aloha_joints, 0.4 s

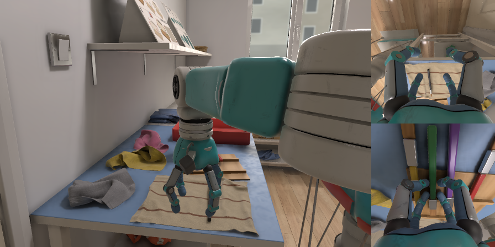R joints 78 66 -74 100 95 -77 -99, 487 -269 22, -2 11 -99, -86 50 7, 26, tips 0 -20 123, 20 0 123, 0 20 123, -20 0 123. L joints 94 62 -76 111 -80 87 110, 443 208 112, -1 1 -100, 74 67 0, 70, tips 0 42 123, 41 0 123, 0 -42 123, -41 0 123. Torso joints 297. Base. Camera 405 646 371, 12 -96 -24, -99 -13 0
[1.634, 1.089, -1.322, 1.935, -1.399, 1.523, 1.923, 0.56, 0.000, 0.042, 0.123, 0.041, 0.000, 0.123, 0.000, -0.042, 0.123, -0.041, 0.000, 0.123, 1.363, 1.146, -1.293, 1.751, 1.649, -1.345, -1.735, 0.21, 0.000, -0.020, 0.123, 0.020, 0.000, 0.123, 0.000, 0.020, 0.123, -0.020, 0.000, 0.123, 0.297, 0.000, 0.000, 0.000]

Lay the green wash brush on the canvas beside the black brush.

[1.634, 1.089, -1.322, 1.935, -1.399, 1.523, 1.923, 0.56, 0.000, 0.042, 0.123, 0.042, 0.000, 0.123, 0.000, -0.042, 0.123, -0.042, 0.000, 0.123, 1.363, 1.146, -1.293, 1.751, 1.649, -1.345, -1.735, 0.03, 0.000, -0.017, 0.123, 0.017, 0.000, 0.123, 0.000, 0.016, 0.123, -0.014, 0.000, 0.123, 0.297, 0.000, 0.000, 0.000]
